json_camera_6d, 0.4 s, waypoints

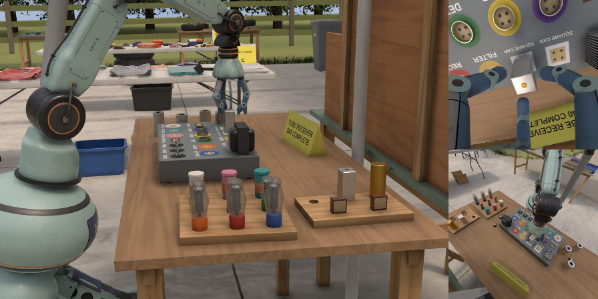R 13 -127 1693, 1 96 26, 63 -21 75, 49, tips 0 -33 147, 28 16 147, -28 16 147. Base. Camera 459, -2 -97 -26
{"arm": {"position": [0.013, -0.127, 1.693], "rotation": [-0.778, -0.160, 0.607, 0.628, -0.208, 0.750], "gripper": 0.049, "thumb": [0.000, -0.033, 0.147], "index": [0.028, 0.016, 0.147], "middle": [-0.028, 0.016, 0.147]}, "base": [0.000, 0.000, 0.000]}

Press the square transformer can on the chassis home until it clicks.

{"arm": {"position": [0.015, -0.140, 1.692], "rotation": [-0.778, -0.161, 0.607, 0.628, -0.206, 0.751], "gripper": 0.021, "thumb": [0.000, -0.019, 0.147], "index": [0.017, 0.010, 0.147], "middle": [-0.017, 0.010, 0.146]}, "base": [0.000, 0.000, 0.000]}
